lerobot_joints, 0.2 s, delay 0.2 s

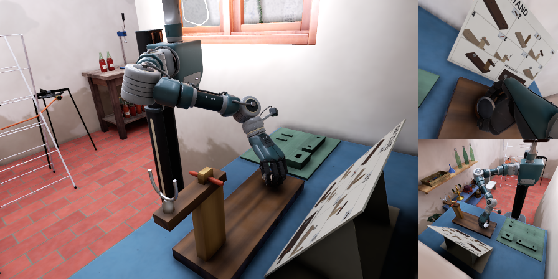R joints 93 56 -113 101 48 -63 88, 595 -276 66, 0 0 -100, 90 -44 0, 48, tips 15 13 125, 21 76 125, 4 76 125, -12 70 122, -28 72 109. Torso joints 648. Camera 814 -946 525, -50 76 -42, 85 52 -7
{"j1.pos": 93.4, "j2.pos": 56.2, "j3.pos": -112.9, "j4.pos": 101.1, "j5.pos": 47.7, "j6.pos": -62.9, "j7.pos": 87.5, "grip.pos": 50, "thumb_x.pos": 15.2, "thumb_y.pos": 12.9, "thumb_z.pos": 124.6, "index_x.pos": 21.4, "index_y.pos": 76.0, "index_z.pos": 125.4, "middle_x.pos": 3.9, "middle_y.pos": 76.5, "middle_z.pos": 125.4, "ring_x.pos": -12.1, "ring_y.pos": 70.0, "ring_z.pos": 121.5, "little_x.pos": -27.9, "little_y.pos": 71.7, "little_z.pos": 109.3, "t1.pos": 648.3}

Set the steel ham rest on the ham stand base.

{"j1.pos": 93.0, "j2.pos": 56.1, "j3.pos": -112.9, "j4.pos": 101.0, "j5.pos": 47.3, "j6.pos": -62.7, "j7.pos": 87.8, "grip.pos": 36, "thumb_x.pos": 16.1, "thumb_y.pos": 17.4, "thumb_z.pos": 124.1, "index_x.pos": 20.9, "index_y.pos": 73.0, "index_z.pos": 124.9, "middle_x.pos": 3.9, "middle_y.pos": 74.5, "middle_z.pos": 124.8, "ring_x.pos": -12.2, "ring_y.pos": 70.5, "ring_z.pos": 121.6, "little_x.pos": -27.9, "little_y.pos": 72.2, "little_z.pos": 109.3, "t1.pos": 648.3}
